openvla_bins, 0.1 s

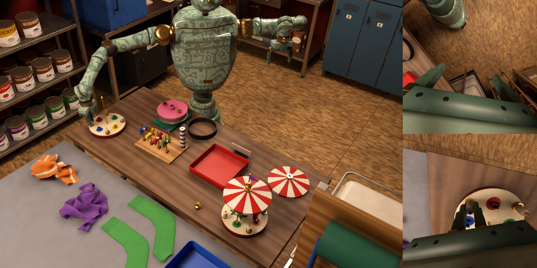R -620 -72 2056, -1 75 66, 24 -63 73, 17. L 427 -403 2020, 0 76 65, 98 -13 15, 110. Base. Camera 1352, 1 -76 -65

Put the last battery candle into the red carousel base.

128 129 129 128 128 128 1 128 128 128 128 128 128 255 128 128 128
